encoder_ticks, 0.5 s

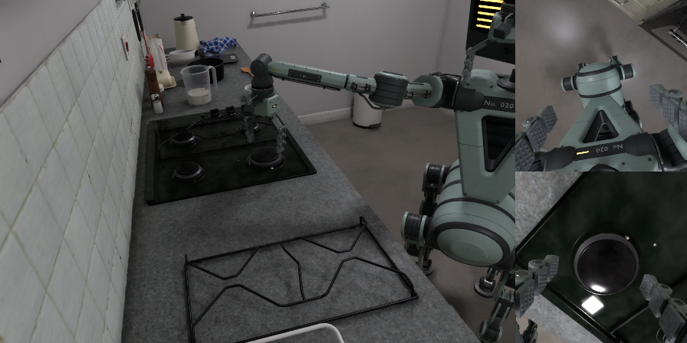R joints 108 8 84 64 76 99 116, 518 -604 68, 2 -1 -100, -17 -98 1, 106. L joints 152 13 -98 89 -29 98 -104, 329 -51 261, 0 0 -100, 0 -100 0, 116. Torso joints 287. Camera 1359 -59 614, -69 -48 -54, -53 85 -7
3281,2142,3008,2771,2909,3178,3369,106,3781,2191,931,3059,1714,3164,868,116,287

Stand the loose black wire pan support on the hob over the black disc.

3288,1982,3017,2892,2993,3077,3243,54,3782,2191,931,3059,1714,3164,868,116,287
